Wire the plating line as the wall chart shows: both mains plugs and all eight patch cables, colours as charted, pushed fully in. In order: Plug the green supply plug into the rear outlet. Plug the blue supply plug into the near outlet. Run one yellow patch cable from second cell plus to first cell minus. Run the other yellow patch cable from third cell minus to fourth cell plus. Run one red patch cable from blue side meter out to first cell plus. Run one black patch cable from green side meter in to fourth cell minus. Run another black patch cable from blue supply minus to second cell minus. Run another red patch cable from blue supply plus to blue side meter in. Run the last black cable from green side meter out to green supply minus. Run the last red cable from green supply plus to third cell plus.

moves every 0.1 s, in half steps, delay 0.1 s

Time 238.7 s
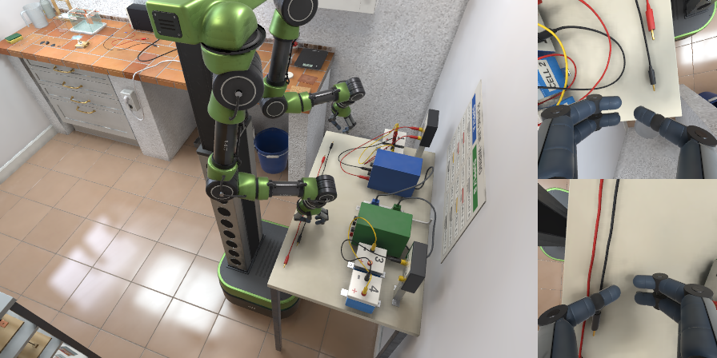C549 R527784440520598506597481488015t500483630i512515631m488515630e449703432 L571771555514598489421518559015t500516629i512485630m488485630e493705531

R433498447488538513500 L450572495508458516500
R445502456490532513500 L457562495508462516500
R465508468494522510500 L472550495505474513500
R480514481496514509500 L486536497505484509500
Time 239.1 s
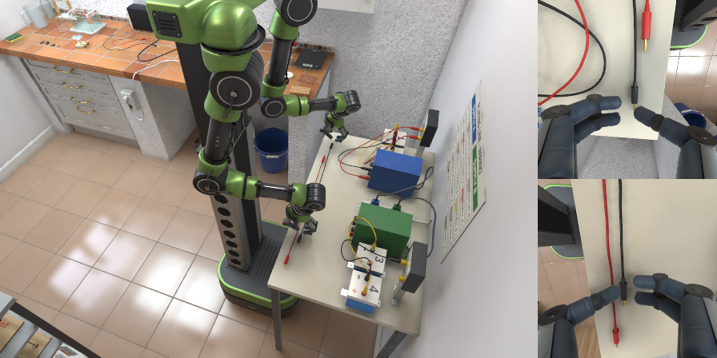C549 R517784431513599497594486469015t500483630i512515631m488515630e444702436 L563782555507600497409508540015t500516629i512485630m488485630e494705531

R493514491500506506500 L497524497
R500510496500502504500 L501514498
hold
R500504500
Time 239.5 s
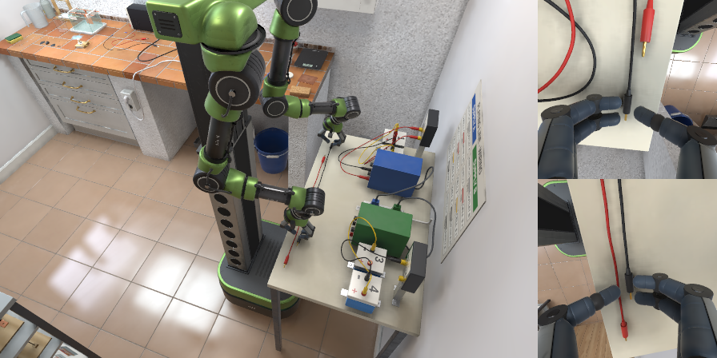C549 R515786429510599496593489465015t500483630i512515631m488515630e445702437 L562786554504600499407505536015t500516629i512485630m488485630e495705532

hold
L497500501
hold
hold
hold
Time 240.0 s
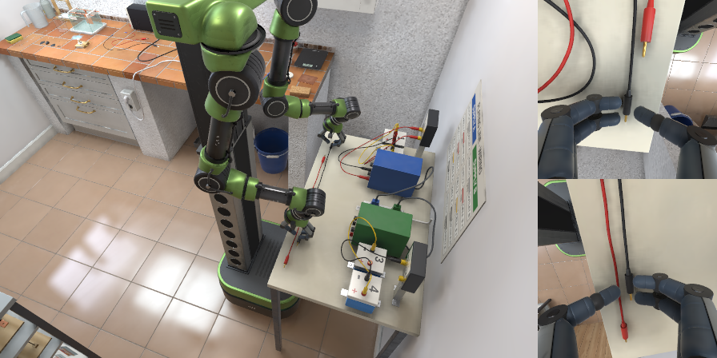C549 R516786429509599496593490465015t500483630i512515631m488515630e446702437 L562787554504600499407505536015t500516629i512485630m488485630e495705532

L500500500
R500500500 L502502501
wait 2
R499500502
hold
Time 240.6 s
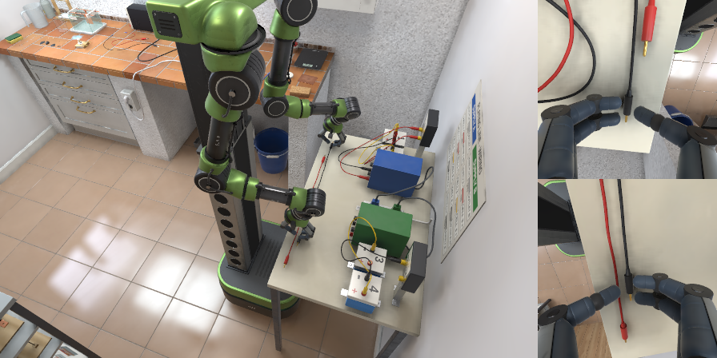C549 R516786430509599496593490465015t500483630i512515631m488515630e446702437 L562787554504600499407505536015t500516629i512485630m488485630e495705532

hold
R500500500
R500500500501500503500 L497500501499500502500
R503508499502500505500 L499506502500500504500
R504516495503500510500 L499514502501500507500
R507524494504500512500 L500522500503500508500
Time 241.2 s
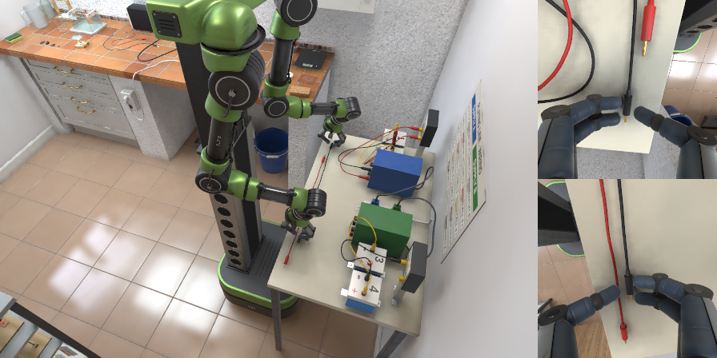C549 R516787429507600497593492465015t500483630i512515631m488515630e448703437 L562788555502600499407503536015t500516629i512485630m488485630e497705532

R509528493505500515500 L500526500
R511528494 L500526500502500505500
R511524494503500508500 L499522502
R509518495 L500516500
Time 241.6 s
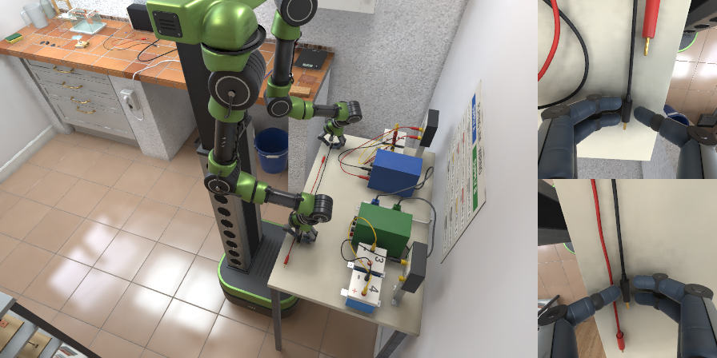C549 R518792428501600499594499465015t500483630i512515631m488515630e455705436 L562792555499600500407499536015t500516629i512485630m488485630e500706533

R505514498501500503500 L497512501
L498508499
Lt500501501
hold
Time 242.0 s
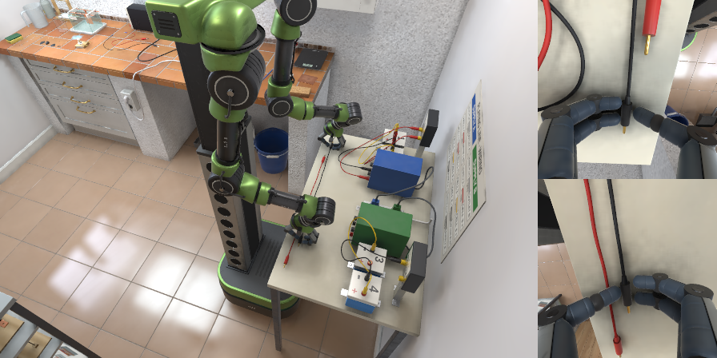C549 R518793428499600500594501465014t500484628i512515630m488515630e457705436 L562793555499600500407499536014t500515628i512485630m488485630e500706533

Rt500502501i500496500m500496500 Lt500498502i500504501m500504501
Rt500503501i500495500 Lt500497501
Rm500495500 Li500505500m500505500
Rt500500502i500496501m500496501 Lt500501501i500505500m500505500
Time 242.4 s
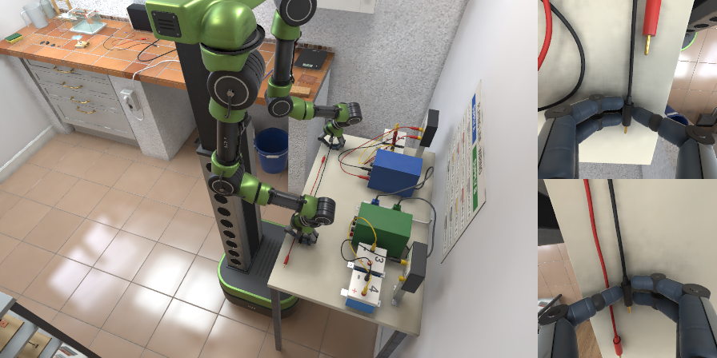C549 R518793428499600500594501465009t500486628i512512630m488513630e457705436 L562793555499600500407499536009t500514628i512487631m488487631e500706533

Rt500501500i500499499m500499499 Lt500497498i500503498m500503498
Rt500506497i500496497m500496497 Lt500492495i500506496m500506496
Rt500511493i500493495m500493495 Lt500487492i500508494m500508494
Ri500492496m500492496 Li500508496m500508496
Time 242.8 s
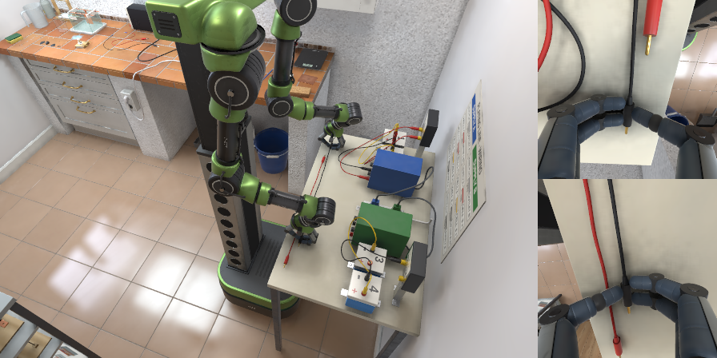C549 R518793428499600500594501465006t500487627i512511629m488511629e457705436 L562793555499600500407499536006t500513627i512489629m488489629e500706533

Ri500492496m500492496 Lt500489494
Ri500492497 Lt500490495
Rm500492497
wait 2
R498498499501500498500t500512493i500490495m500490495 L498500499t500487492i500511495m500511495
R497492501498500495500t500513492i500489495m500489495 L497492501t500486491i500512494m500511494
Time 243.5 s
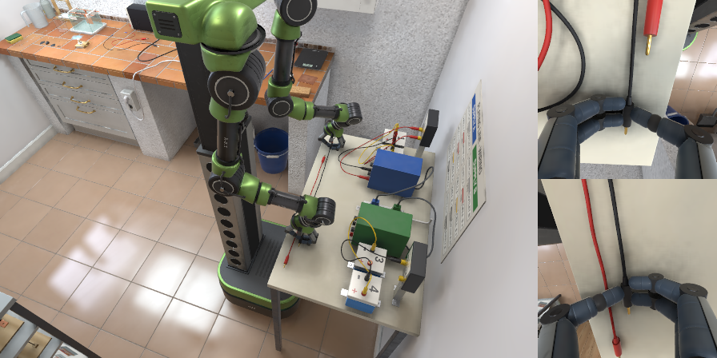C549 R518793428499600500594500465005t500488626i512510629m488511629e457705436 L562793555499600500407499536006t500512627i512489629m488489629e500706533

R497472503496500490500i500489494m500489494 L494474500499500497500m500512494
R495450507494498482500t500513492i500488494 L493454497499500493500
R494428508495494474500 L491440490496506490500
R497414512495488470500 L492438482494516489500
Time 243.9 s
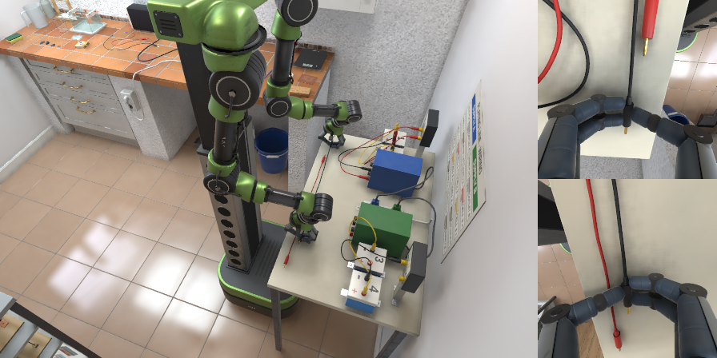C549 R518789429506600498594494466005t500488626i512511630m488511629e453704436 L562789554501600500407501536005t500511627i512489630m488489630e498706533

R502410512498478467500 L499448471494528489500
R509408510501470466500 L506462464493540491500
R516408504503464467500 L510470459495546491500
R522404498501462466500 L513470458494548493500
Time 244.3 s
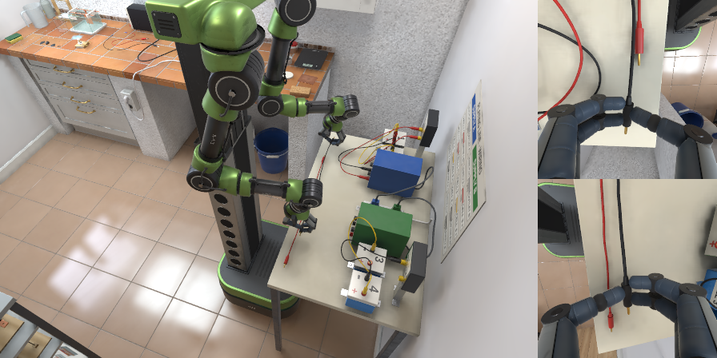C549 R519774430523597499595477477005t500489626i512511630m488511629e440700437 L562781550506600496414508550005t500511627i512489630m488489630e491704533

R528400490501460466500 L513462458493548495500
R530398480498458467500 L511454457493550495500
R535394467496458468500i500487492m500488493 L510446454492550494500
R539396453495458470500 L510442450492550494500
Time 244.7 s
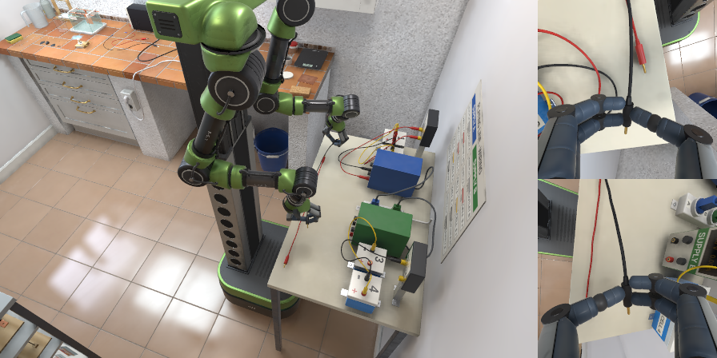C549 R524758429540591507592460497005t500489626i512511630m488511629e434697440 L564775543508599491430512571005t500511627i512489630m488489630e487703536

R546400437492458471500 L506442442491550496500
R551408424492456473500 L502446432489548495500
R555422412491454475500 L499456418489548495500
R560436406492452477500 L494470404489548495500
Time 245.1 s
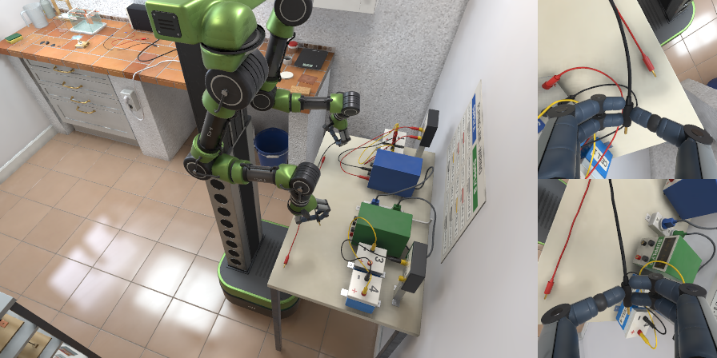C549 R533741418553583517580445522005t500489626i512510630m488510629e442699449 L565765532507598483455518587005t500511627i512489630m488489630e485702542

R564454401492452482500 L490488388491548496500
R569468401493452486500 L486504375491548496500
R571484401493452491500 L484518366492546499500
R574494405495454496500 L482528361494542500500
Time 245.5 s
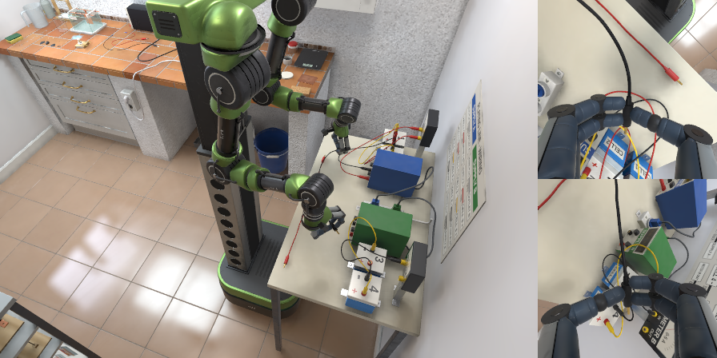C549 R544735403554579528566439544005t500489626i512510630m488510629e460705444 L563764513503597478480523595005t500511627i512489630m488489630e489703550

R572504413496456498500 L479536355496540500500
R572512419499458502500t500512493 L478542355496538500500
R566518428500458504500 L478544355497536501500
R564522433501460507500 L477544356497534501500
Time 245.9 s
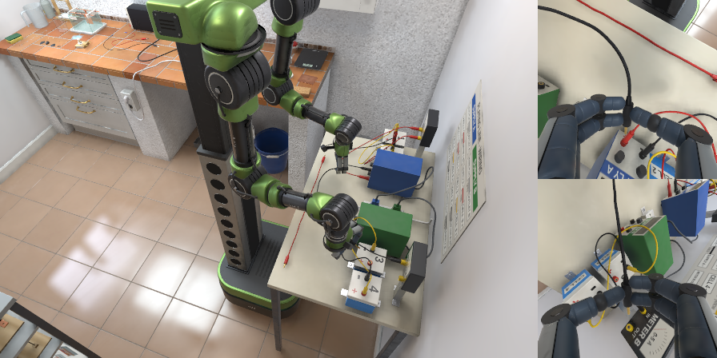C549 R554736391547579539555439557005t500488626i512510630m488510629e473707435 L561770493499597476498524597005t500511627i512489630m488489630e499705550

R559528440501462507500 L477544356499532502500t500487492i500513492m500512492
R555534445501464507500 L475544356497532501500
R551540450502464505500 L475544356498532499500
R548542453503464503500 L474544358496532498500
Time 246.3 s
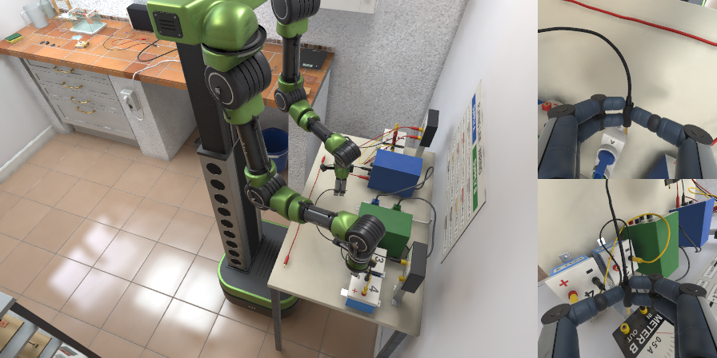C549 R564741381534580549544440567005t500488626i512510630m488510629e488706422 L558777470494597477515524596005t500511627i512489630m488489629e511707541

R543544457504466502500 L477540367496530498500
R539540462502470501500 L481536382496526500500
R536530471500478500500 L493524413496520500500
R530518480500486500500 L504514443
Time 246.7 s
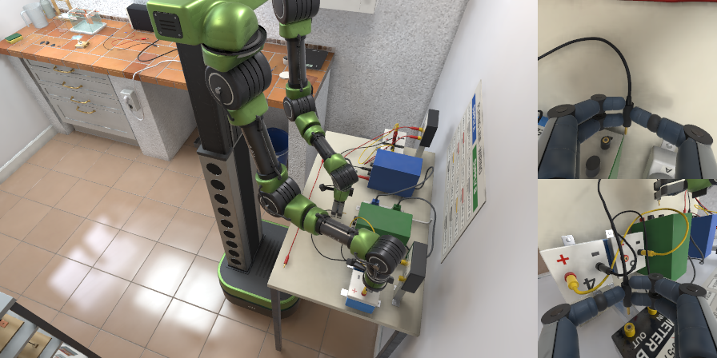C549 R571748374523579556532439573005t500488626i512510630m488510629e498703413 L554783449491597477531525592005t500511627i512489630m488489629e519707525

R522508489 L508506471
R514502497 L507502488498504499500
L505500498
R502498501498500499500
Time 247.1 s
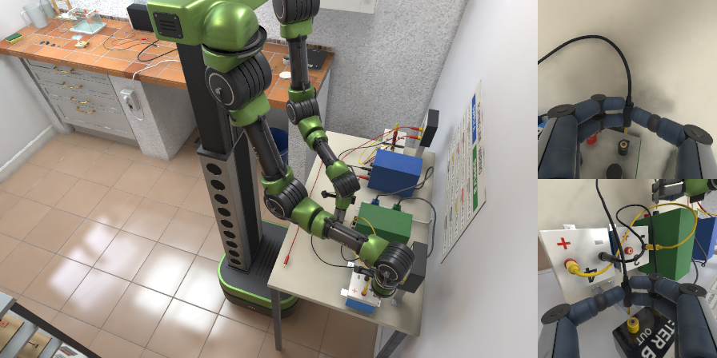C549 R575750372521579557529439574005t500488626i512510630m488510629e502700410 L555785444490597476535526590005t500511627i512489630m488489629e522705519

L502498501
R499498502
Rt500512494i500487491
hold
hold
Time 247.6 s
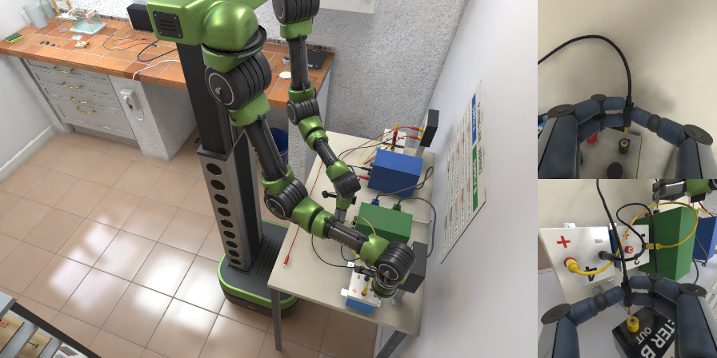C549 R575750372521580557529439574005t500488627i512510630m488510629e503700410 L556785443490597476535526590005t500511627i512489630m488489629e522705518

hold
hold
R498498506 L498498504
hold
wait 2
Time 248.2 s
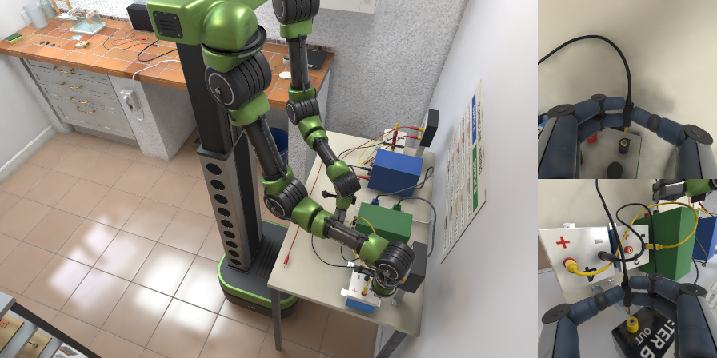C549 R575750372521580557529439574005t500488627i512510629m488510629e502700410 L556785443490597476535526590005t500511627i512489630m488489629e522705518

R501496503 L501498503
R504496502 L504498502
R506494500499498497500 L509498499
R509494499499496497500 L514498497
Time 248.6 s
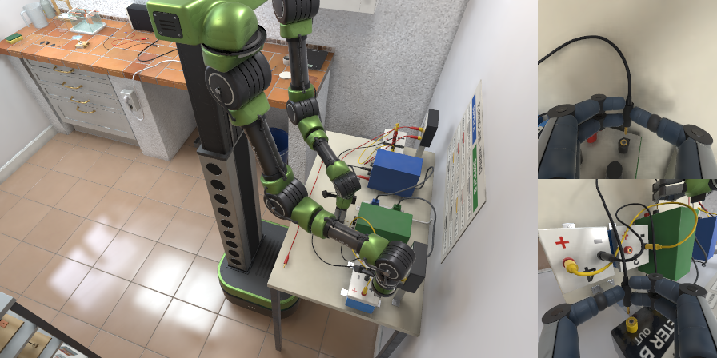C549 R575750372521580557529439574004t500488627i512510629m488510629e503700410 L556785444490597476535526590005t500511627i512489630m488489629e522705518

R512494498 L515498495
R513494499499498497500 L517496496499500497500
R513496499 L515498495
R513496499 L514498497
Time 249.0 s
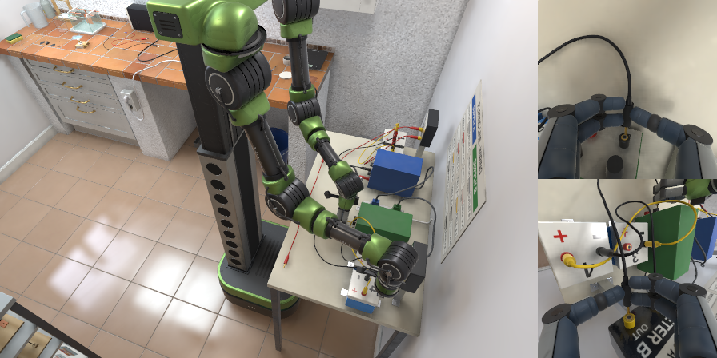C549 R577750372521580557527439575004t500488627i512510629m488510629e504700409 L559784443490597476535526590005t500511627i512489630m488489629e523705517

R514496497 L514498497
R515498495 L514498497
R517498496 L518498494
R519498495t500511494i500488493m500490495 L520498493
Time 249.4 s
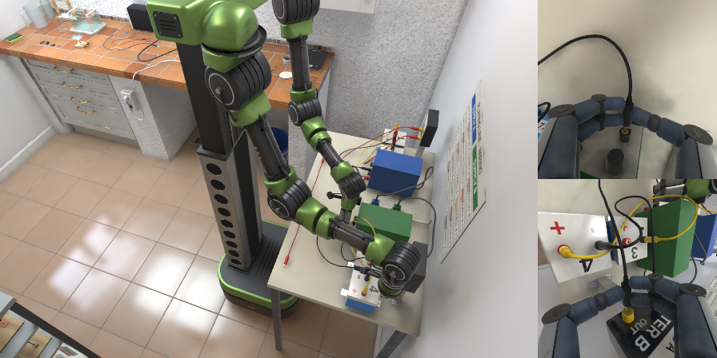C549 R579749371521579557526439575004t500488627i512510629m488510629e505699408 L561784442491597476535526590005t500511627i512489629m488489629e524704515

R522498494t500513493i500487492m500489494 L523498492
R522498494 L522498494
R519498495 L522498494
R519498495
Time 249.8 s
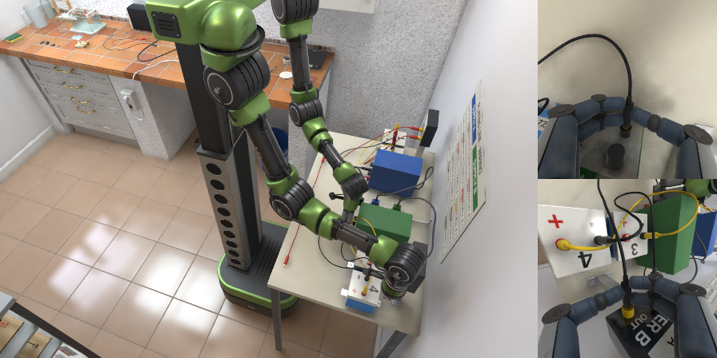C549 R581749370521579557526439575004t500488627i512510629m488510629e508697406 L563784441491597476536526590005t500511627i512489629m488489629e526704513

hold
hold
hold
hold
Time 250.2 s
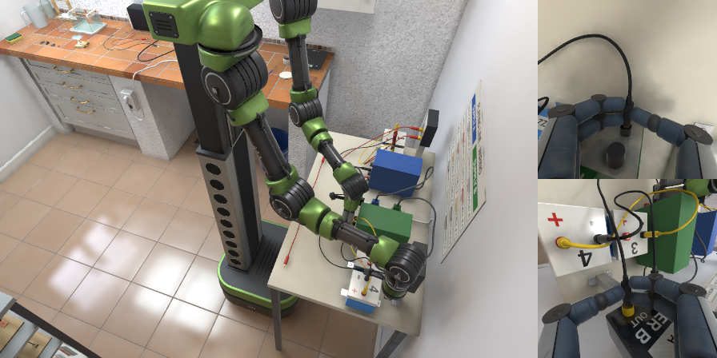C549 R582749370522579557526439575004t500488628i512510629m488510630e509697406 L563784441491597476536526590005t500511627i512489629m488489629e526704513

Rt500514491m500488493
hold
L512498498
hold
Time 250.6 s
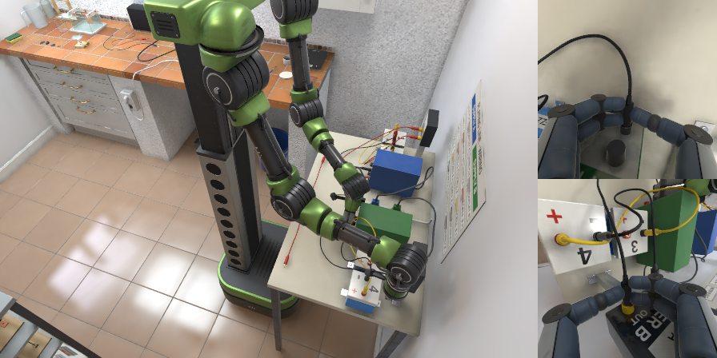C549 R582749370522579557526439575004t500488628i512510629m488510629e509697406 L564784441491597476536526590005t500511627i512489629m488489629e526704513

L514498497
R513498499 Lt500488493m500513493
R515498500 L517498496
R516498498
hold
L517498496
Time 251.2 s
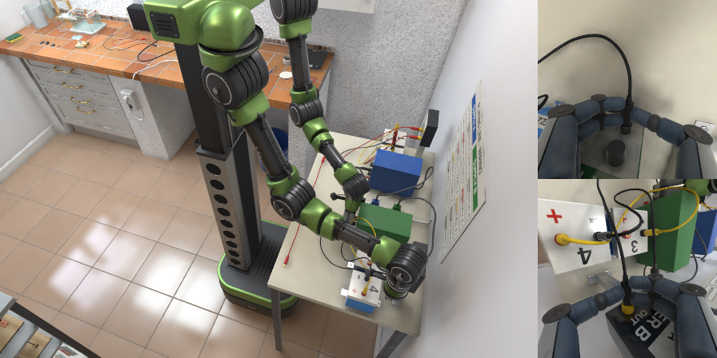C549 R582749370521579557526439575004t500488627i512510629m488510629e509697406 L564784441491597476536525590005t500512627i512489629m488489630e526704513

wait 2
R511498500 L512498498t500486490i500512493m500512493
R508498501 L509498499
R503498503 L504498502
R500498504t500511494i500490494m500491495 L501498503t500489493i500509495m500510495
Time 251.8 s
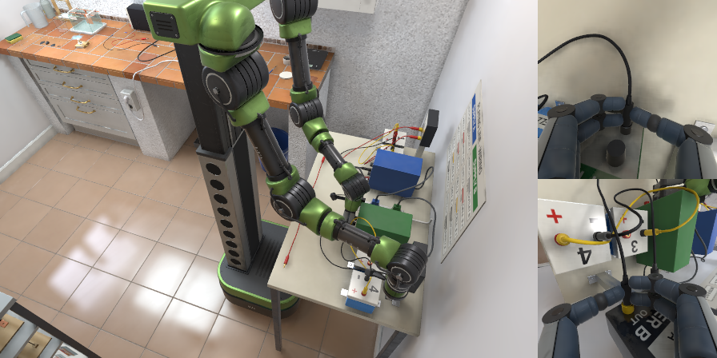C549 R582749370522579557526439575004t500488627i512510629m488510629e509697406 L564784441491597476536526590005t500511627i512489629m488489630e526704513

Rt500504498i500496498m500497498 L499498502t500496498i500504498m500504498
Rt500499500i500501500m500501500 L501498503t500501500i500499500m500499500
Rt500498500i500502500m500502500 L501498503t500502500i500498500m500498500
Rt500497500i500503500m500503500 Lt500503500i500498500m500497500
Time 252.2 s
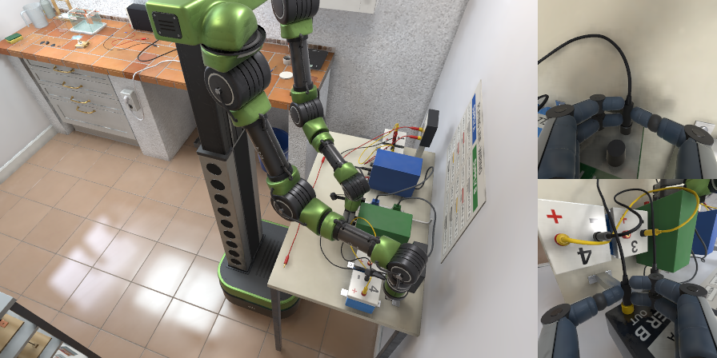C549 R582749370521580557526439575007t500487628i512511630m488511630e508697406 L564784441491597476535526590008t500513627i512488630m488488630e526704513

Ri500503500m500503500
hold
Rt500499500 Lt500499500
L499496502t500499500
R496492498 L498490504i500499499
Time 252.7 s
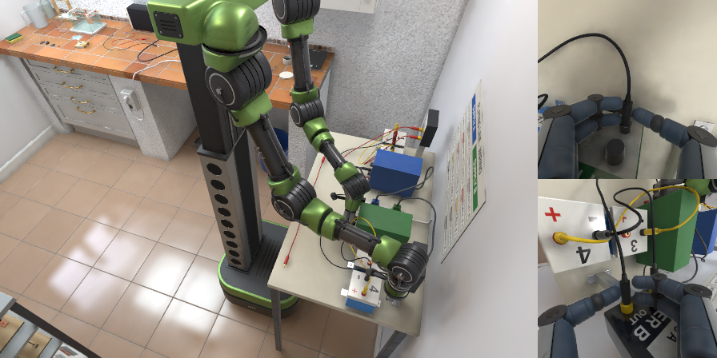C549 R583749370521580557526439575013t500484628i512514630m488514630e508698406 L564784441491597476536526590012t500515627i512486630m488486630e525704514

R492486494t500501499i500499500m500499500 L499482508i500500499m500500499
R479474493499504502500 L493472521499494502500t500499500
R460466497497512503500t500501500i500501500m500501500 L487464538499488502500t500501501i500499501m500499500
R434462514493524506500t500500502 L474462563501478503500t500502502m500499501
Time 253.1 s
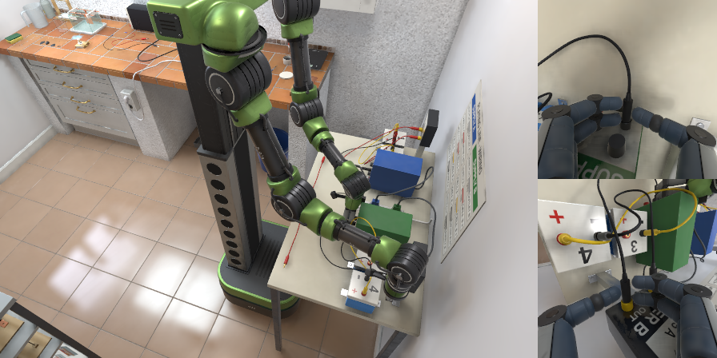C549 R582748369521580557526439575012t500484627i512514630m488513630e508698406 L564782441491597476535526590011t500514627i512486629m488486629e525704515

R409464532491534507500i500502501m500502501 L463464584501468503500
R393470551489542506500 L458474602501460503500m500499501
R384476562489546506500t500499501 L461484611499456502500t500501501
R380486570487548505500m500501500 L468494614499454502500
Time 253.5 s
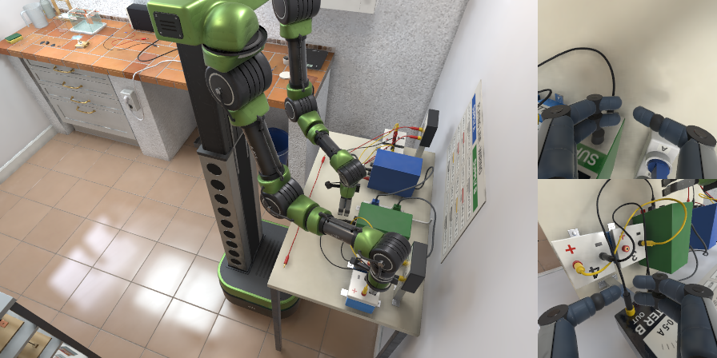C549 R567742373529583547542445572014t500484629i512515630m488515630e493704417 L558776455495597475518526595014t500516629i512485630m488485630e517707530

R380494572486548507500 L479502615498452504500
R382506572486548507500 L487510611500450504500t500501500
R382512571486548507500 L492514609500450504500
R385522569489548511500 L491514607503450503500
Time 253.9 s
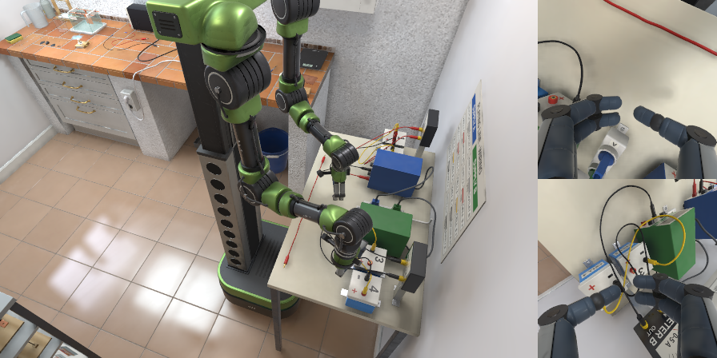C549 R551741382536587534560451563015t500483630i512515631m488516630e479707429 L555777470499596473495527596014t500516629i512485630m488485631e511707541

R390530567491548511500 L490514604503450503500
R398540564494546515500 L489510601506450502500
R408550562494546515500 L489508599506452502500
R420562558495548517500 L488506599506452502500
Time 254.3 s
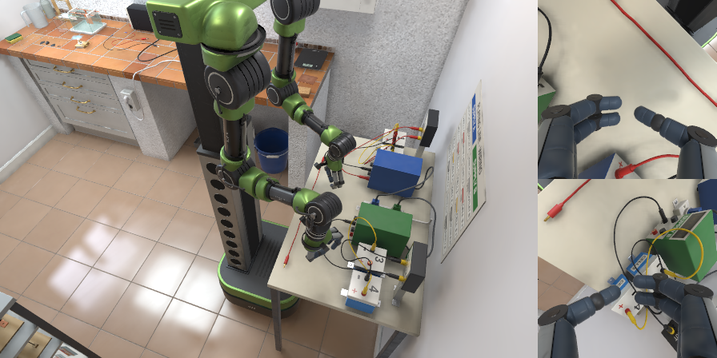C549 R532747393538591517579459545015t500483630i512515631m488516630e458704447 L554779489505597475465525590015t500517629i512485630m488484631e501705552

R430572554495548517500 L486506598506452502500
R440582547495548517500 L484508597506450502500
R446588543495546517500 L485508595506450502500
R451592536497548518500 L485510593506450502500
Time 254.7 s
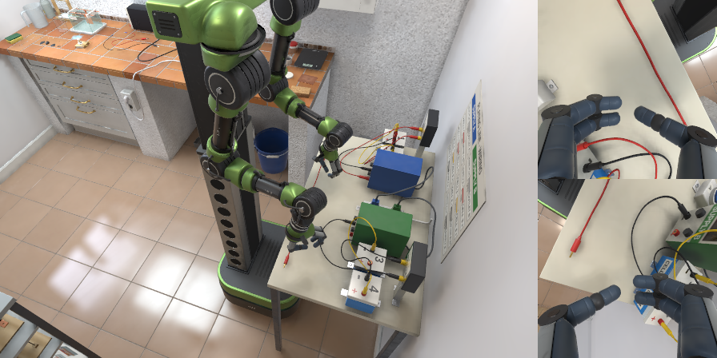C549 R521758401532595505592468524015t500483630i512515631m488516630e447701452 L552780504510597480442522579015t500517629i512485630m488484631e490702555

R453590530497548518500 L487512590507450503500
R451584523499548517500 L487512583507452503500
R451576519501548518500 L489512580508452506500
R448566515506548518500 L489508573510454506500
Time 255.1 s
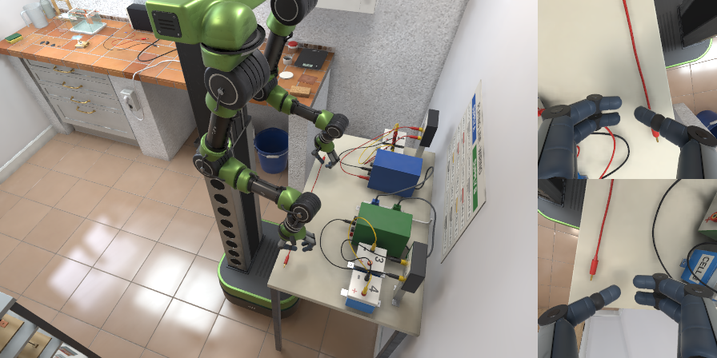C549 R513772406523597496597477499015t500483630i512515631m488516630e445700451 L550782519513598486423519561015t500517629i512485630m488484631e481700551

R447556513508546518500 L489508569510458508500
R452546511510542517500 L491508559510462508500
R460540507509536515500 L493512549510468508500
R474534505508526512500 L497514533508478508500
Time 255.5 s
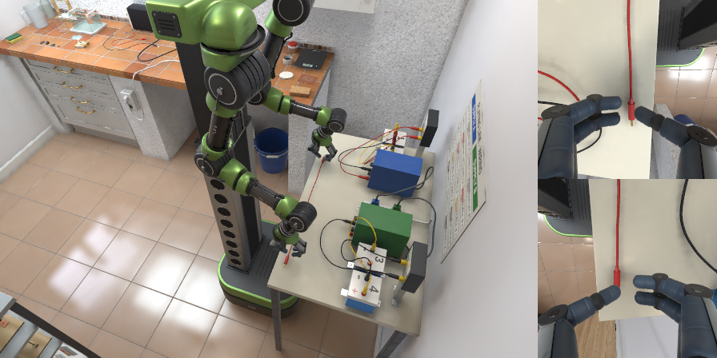C549 R506781407514599495596486477015t500483630i512515631m488516630e446700453 L548783528511599492411513544015t500517629i512485630m488484631e478700545

R488528502505516509500 L501516520506488507500
R497520501 L503514508505494504500
R500512500 L503512503503498503500
R500506500501500503500
